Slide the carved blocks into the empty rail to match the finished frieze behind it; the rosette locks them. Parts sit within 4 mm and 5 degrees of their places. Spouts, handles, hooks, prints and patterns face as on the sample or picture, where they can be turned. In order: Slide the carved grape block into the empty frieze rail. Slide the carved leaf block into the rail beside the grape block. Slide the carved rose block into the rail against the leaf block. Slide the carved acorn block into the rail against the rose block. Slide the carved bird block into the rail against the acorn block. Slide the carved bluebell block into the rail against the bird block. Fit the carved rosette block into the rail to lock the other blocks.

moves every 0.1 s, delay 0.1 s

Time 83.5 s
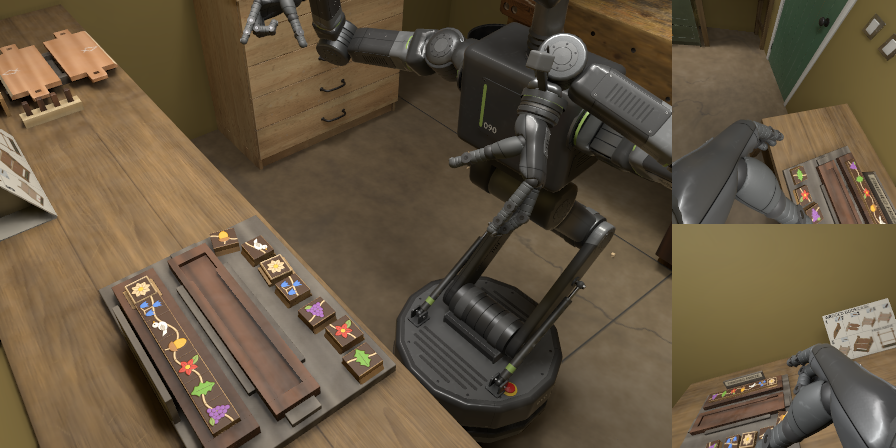C544 R465631523505557418403483482072t515488623i516605624m506543574r490540566l478539560e496676608 L548640412420560490458458581096t515512623i521394624m504394625r487393622l472396602e635630399

R500479499e507473508 L500480499e497485500
R500478499e508472509 L500479499501500500500e497484500
R500476498e508467510 L500477498e496484500
R500478498e509467511 L500478498e495485499
R500481499e509471510 L500483498e496487499
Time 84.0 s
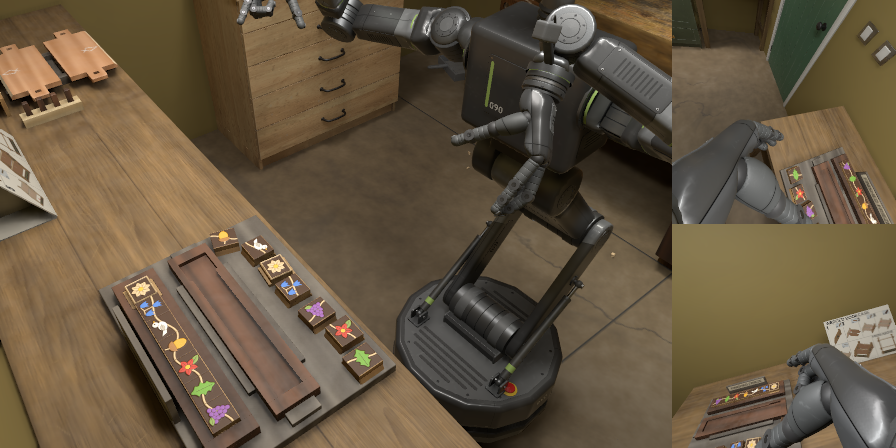C544 R464621523505557418403483482072t515488623i516605624m506543574r490540566l478539560e500662613 L548629412420560490458457580096t515512623i521394624m504394625r487393622l472396602e634622399

R500489499e508479509 L500489499500500500500e495494498
R500496498500500499500e505488507 L500496499e495501498
hold
hold
hold
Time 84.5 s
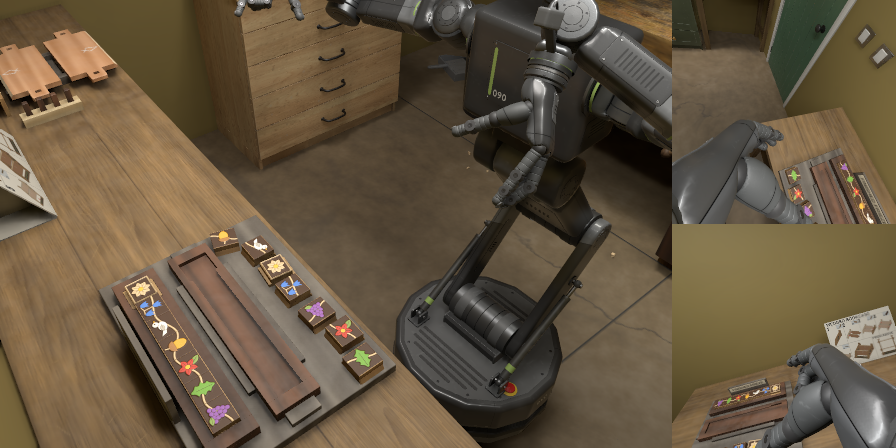C544 R464618522506557418403484482072t515488623i516605624m506543574r490540566l478539560e503653617 L547626412421560490458458580096t515512623i521394624m504394625r487393622l472396602e632620398

R501498500
hold
B504497502
B513491508
B525484515
L494501498500500499500 B536477521
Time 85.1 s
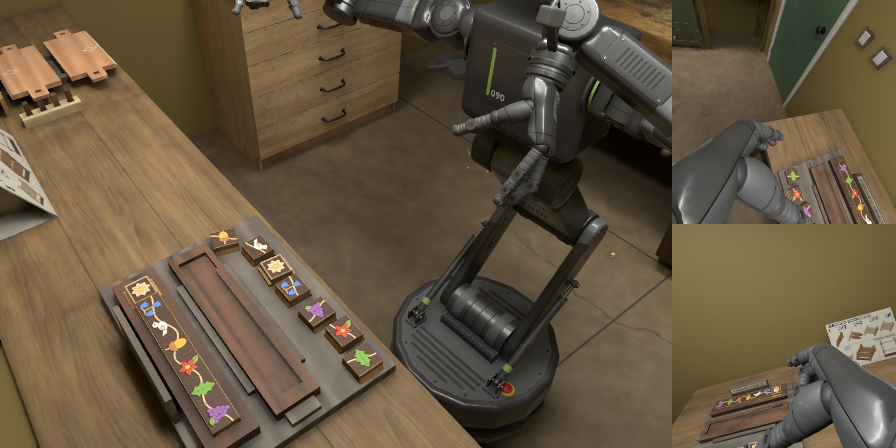C544 R462616520506557418403483481072t515488623i516605624m506543574r490540566l478539560e500653616 L547625411420559489457457580096t515512623i521394624m504394625r487393622l472396602e631620398

B544472524
R494501499500500500500 B551468528
R499499500 B554467530
B554467531
B551468529
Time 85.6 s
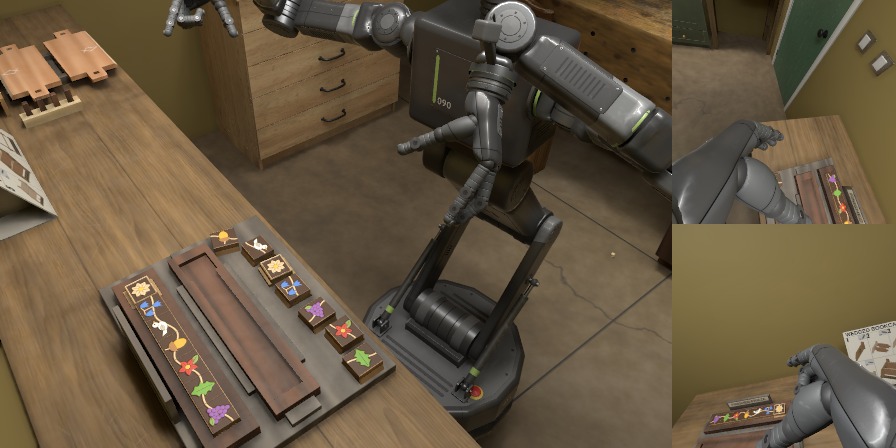C544 R431618502514557419405484472072t515488623i516605624m506543574r490540566l478539560e464653601 L526626401423560481449458575096t515512623i521394624m504394625r487393622l472396602e614620397

L504499499 B547470527
B540475523
B531481518
B520487512
B509494505
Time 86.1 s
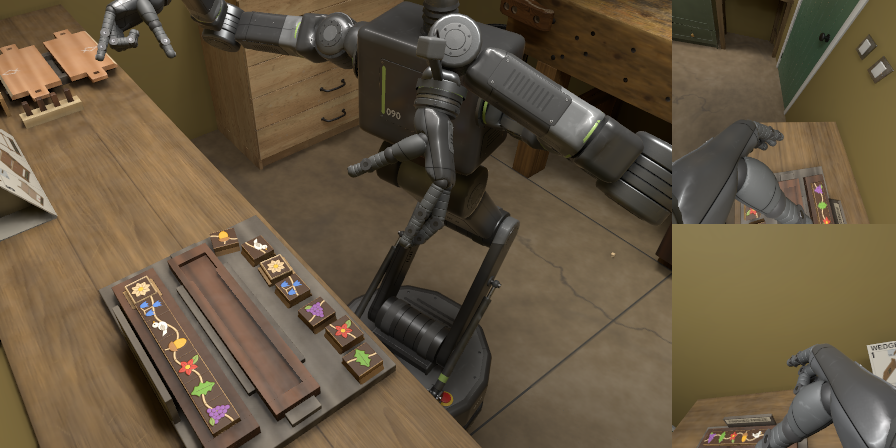C544 R408618483522557421408484463072t515488623i516605624m506543574r490540566l478539560e430652584 L511626391425561475443458570096t515512623i521394624m504394625r487393622l472396602e599620395

hold
hold
hold
hold
hold
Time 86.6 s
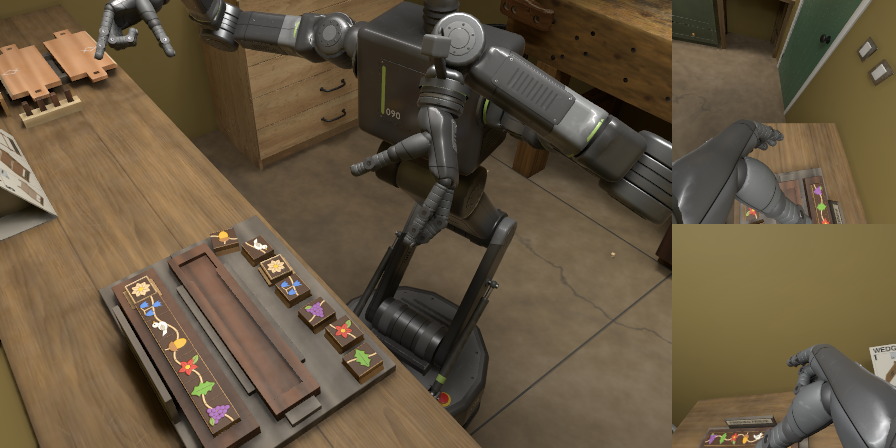C544 R409617483521557421409483463072t515488623i516605624m506543574r490540566l478539560e427653583 L513626391424560474443458570096t515512623i521394624m504394625r487393622l472396602e598620395

hold
hold
hold
hold
R502499499499500499500
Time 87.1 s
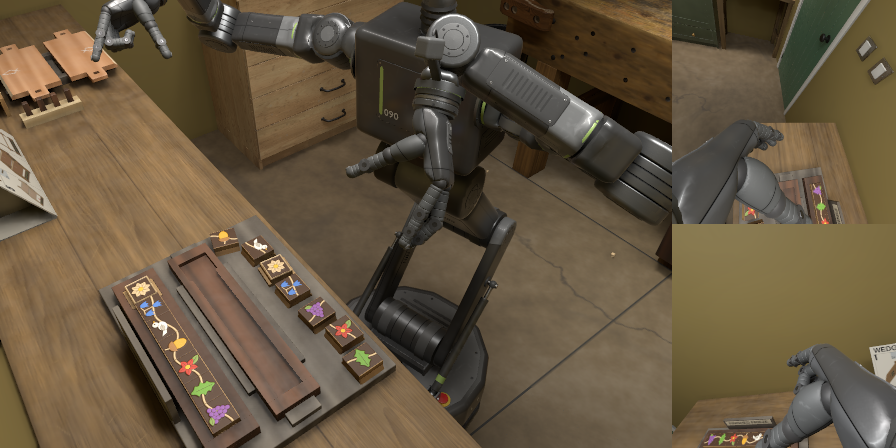C544 R407617482522557421408484463072t515488623i516605624m506543574r490540566l478539560e427653583 L512626391424560474443458570096t515512623i521394624m504394625r487393622l472396602e597620395

R503499495498499497500
R507499491495497494500e499503497
R511497486493496490500e498504496
R516497482490495485500e498506495
R519495479487493480500e498508494
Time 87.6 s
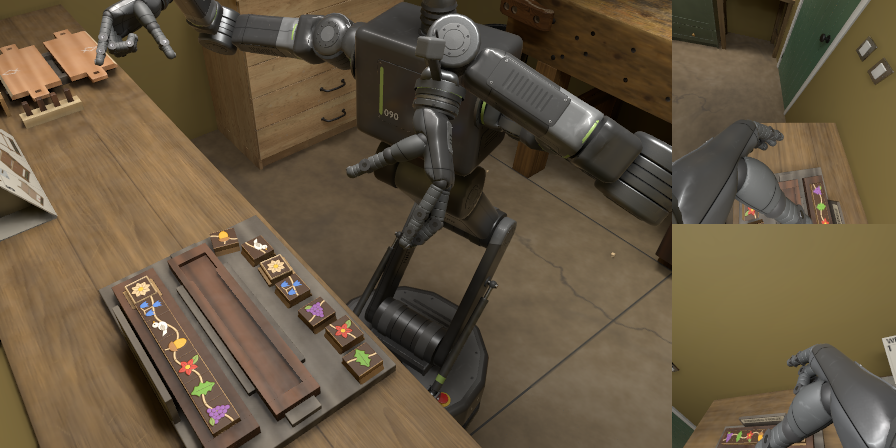C544 R411617479530549418409490461072t515488623i516605624m506543574r490540566l478539560e427654582 L512626391424560474443458570096t515512623i521394624m504394625r487393622l472396602e597620395

R522494477485491475500e497511490
R525491475484490470500e496513488
R527489474482489465500e496514485
R527486475482488460500e497514486
R526483476482486454500e497516484
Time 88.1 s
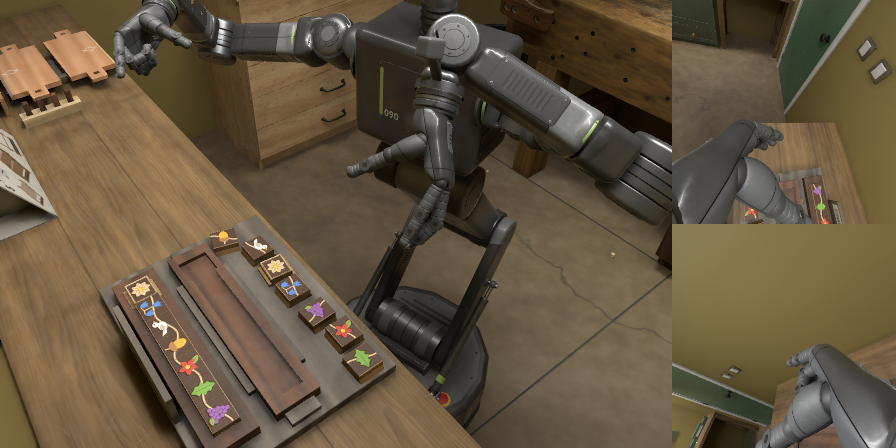C544 R424611466558499419421524443072t515488623i516605624m506543574r490540566l478539560e425660575 L512626391424560474443458570096t515512623i521394624m504394625r487393622l472396602e597620395

R523481479483484448500e497517482
R518481480484483443500e497518481
R512482482485481439500e498519480
R505485482487479435500e499520477
R498490482489477431500e500520476
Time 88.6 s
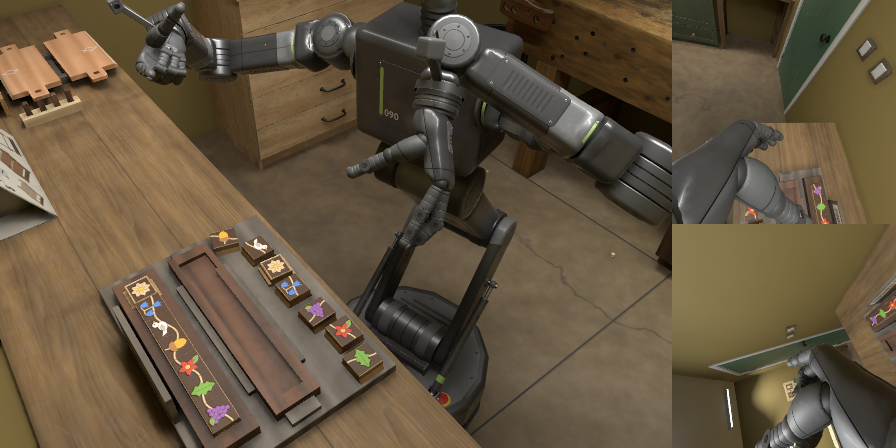C544 R431600458546433442476554419072t515488623i516605624m506543574r490540566l478539560e423667568 L512626391424560474443458570096t515512623i521394624m504394625r487393622l472396602e597620395

R492498479492476428500e501520475
R488507476493474426500
R485517472495473424500
R485529468496473423500
R489539465498474423500e504516473
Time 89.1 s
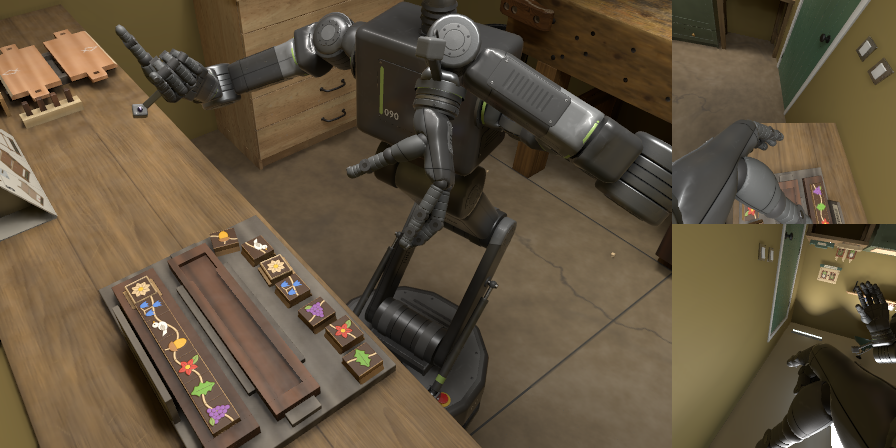C544 R422602447464419454563515424072t515488623i516605624m506543574r490540566l478539560e424677555 L512626391424560474443458570096t515512623i521394624m504394625r487393622l472396602e597620395

R496550461499475423500e505516472
R504558460500477424500e506514473
R512565461501480426500e508515473
R522571463503483427500e509514473
R531573467505487430500e509513474
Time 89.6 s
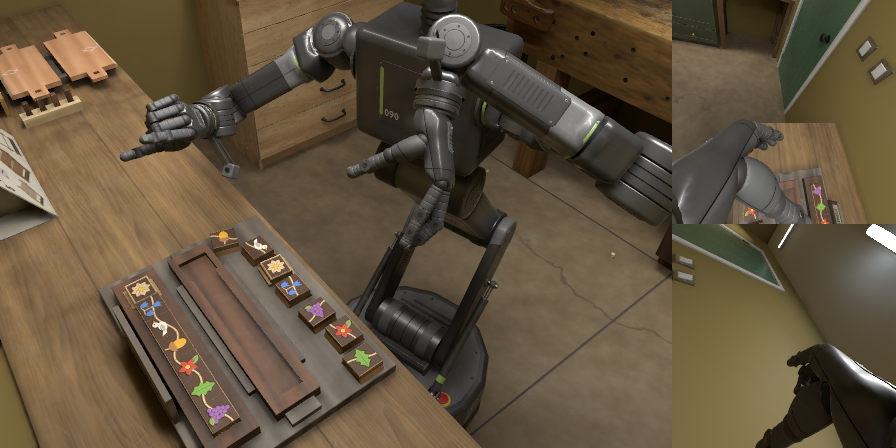C544 R423637425430508429542424450072t515488623i516605624m506543574r490540566l478539560e428686539 L512626390424560474443458570096t515512623i521394624m504394625r487393622l472396602e597620395

R539572472507491434500e509511474
R545570479509494438500e510510475
R550567485511497443500e510509476
R552562492513501448500e510507477
R552557498514503454500e510506478
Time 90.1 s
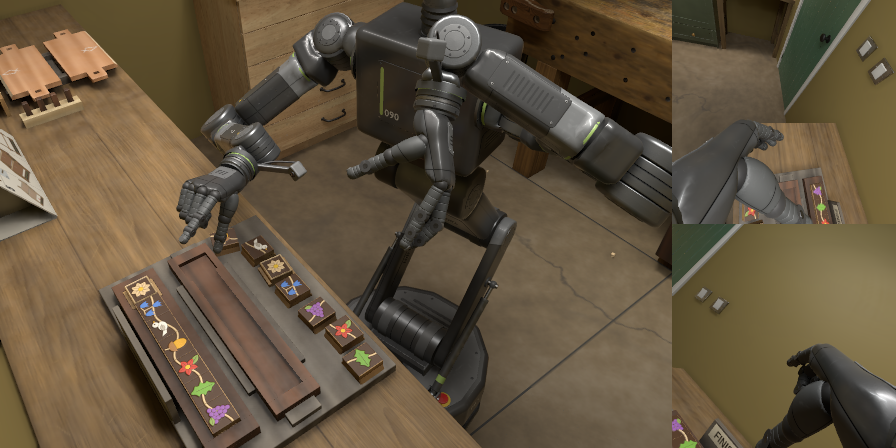C544 R444670415474566429471425441072t515488623i516605624m506543574r490540566l478539560e432691530 L512626390424560474443458570096t515512623i521394624m504394625r487393622l472396602e597620395

R550551503515505460500e510505480
R547546508515506465500e509505482
R543539511515507470500e509504483
R538534513515507475500e508503485
R533527513513506481500e507502487
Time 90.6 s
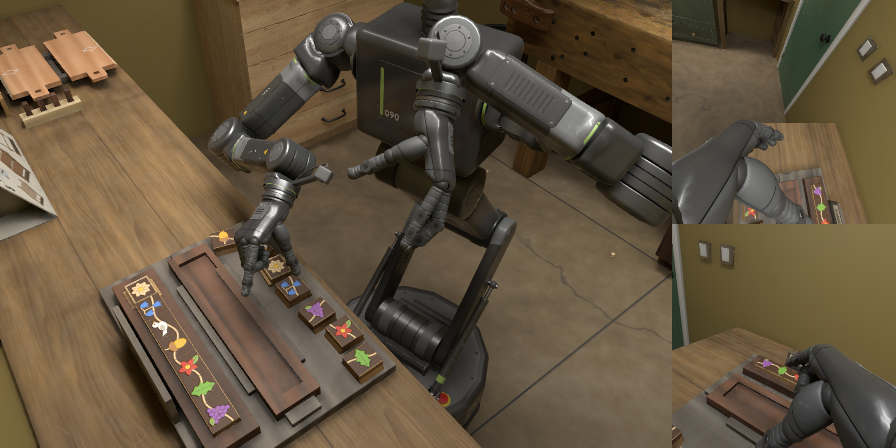C544 R468694418516584448431472434072t515488623i516605624m506543574r490540566l478539560e437694521 L512626390424560474443458570096t515512623i521394624m504394625r487393622l472396602e597620395

R527521513511505485500e506501490
R521516511509504489500e505502492
R515511509507503492500e504501493
R510507507505502495500e502500495
hold
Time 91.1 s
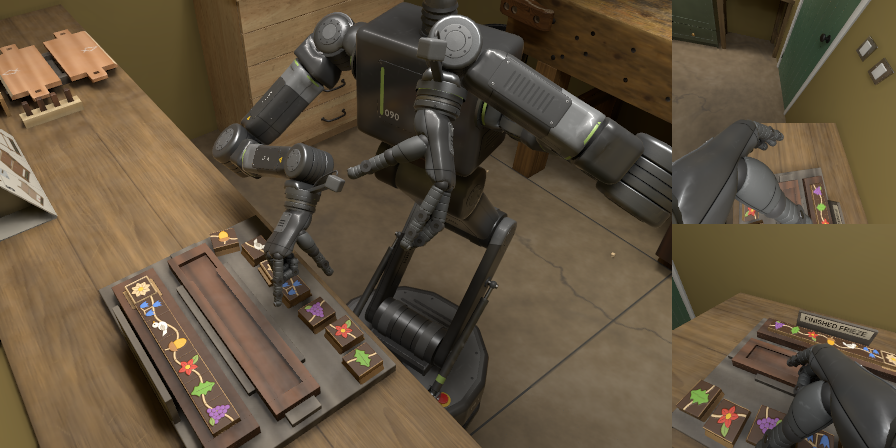C544 R481704424531586461422499437072t515488623i516605624m506543574r490540566l478539560e440695516 L512626390424560474443458570096t515512623i521394624m504394625r487393622l472396602e597620395

R501500502
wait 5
R500498501
R500498502
hold
hold
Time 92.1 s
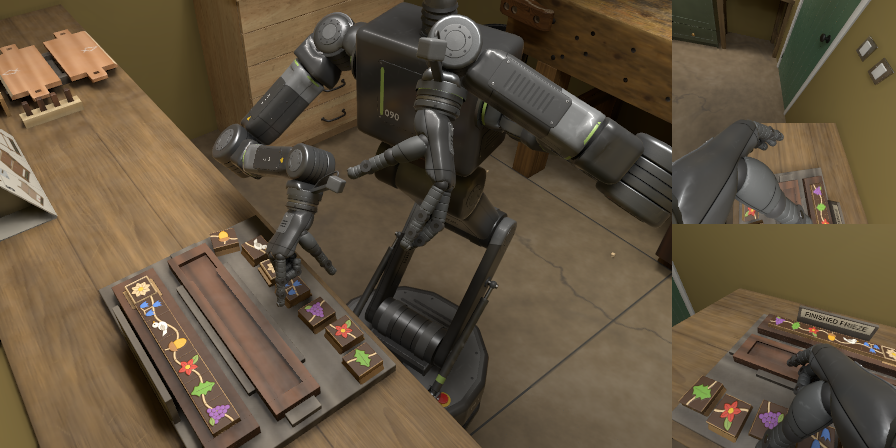C544 R481704424531587461422500437072t515488623i516605624m506543574r490540566l478539560e440695516 L512626390424560474443458570096t515512623i521394624m504394625r487393622l472396602e597620395

hold
R502506501t500503501i500497501
R504513502t500509501i500492501
R507522503t500504501i500496501
R509525503t500520503i500481503m500500498r500501498l501501498
R507524503t500503500i500496500m500500501r500501500l501500500
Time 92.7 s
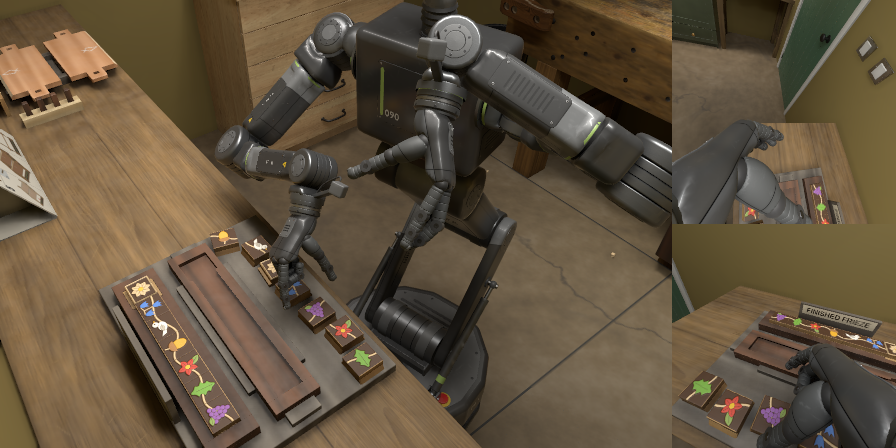C544 R482709424532587461422500437062t515494624i516599625m506543574r490540566l478539560e441697517 L512626390424560474443458570096t515512623i521394624m504394625r487393622l472396602e597620395

R505518502t500511501i500488501m500500499r500500499l500500499
R502510502t501522499i501478499m500500497r500500497l500500498
Rt500498500i500502500m500500501r500500501l500500501
R500500501t500490499i499512499m500500502r500500501
Rl500500502
